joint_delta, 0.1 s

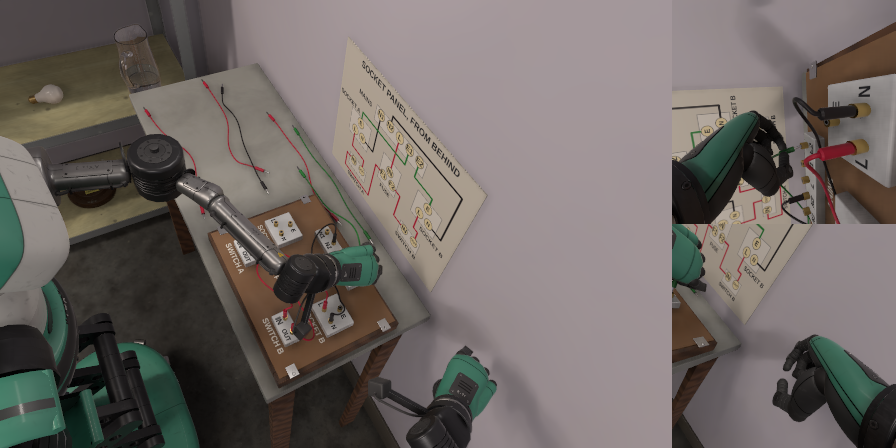R joints 111 71 -94 81 112 -39 -24, 672 -379 116, 29 14 -95, 86 40 32, 5, tips 18 32 106, 18 61 107, 6 44 74, -10 40 66, -22 40 60. L joints 101 -6 -90 67 28 -82 27, 660 -98 81, 46 59 -67, -81 58 -5, 0, tips 17 -37 106, 19 -55 108, 6 -45 63, -10 -42 56, -22 -41 51. Torso joints 153. Base. Camera 313 -462 900, 35 46 -82, 87 -48 10

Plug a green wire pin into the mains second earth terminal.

R500500500499500500500501t500499499i500499500m499500500r500500500l500500500 L486534526550495520543500t501495498i501505497m500500500r500500500l501501500 B500500500
